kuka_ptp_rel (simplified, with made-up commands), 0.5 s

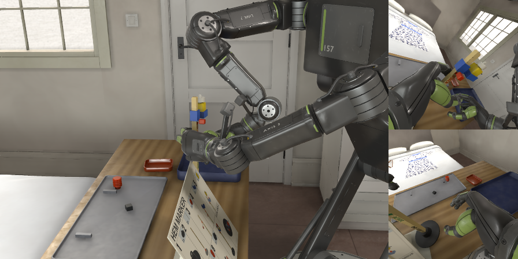R joints 86 16 -145 121 -143 93 47, 385 -180 157, 63 14 -76, 10 -99 -11, 55, tips 15 12 124, 24 82 125, 6 82 125, -10 40 66, -21 39 59. L joints 72 7 -111 50 10 52 143, 458 -132 274, -70 -68 -23, -70 72 -1, 54, tips 15 -13 124, 24 -81 125, 7 -81 125, -10 -40 66, -21 -39 59. Torso joints 427. Base. Camera 1097 786 712, -52 -78 -35, -83 56 -3

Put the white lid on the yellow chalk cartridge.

R: PTP_REL {A1 -17.84, A2 -3.09, A3 4.86, A4 -24.13, A5 -17.08, A6 -1.44, A7 -11.01}
R: GRIP(54.9)
L: GRIP(53.4)
L: SET_ring({ring_x 1.1, ring_y 0.3, ring_z 0.5})
